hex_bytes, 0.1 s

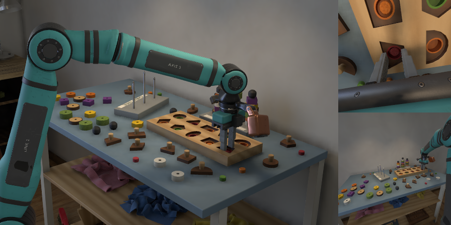R 197 643 1452, 0 100 1, 73 -1 68, 27. Camera 1512, 0 34 94, 100 -1 0

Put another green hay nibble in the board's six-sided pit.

7EF7EE7A4800800800C16
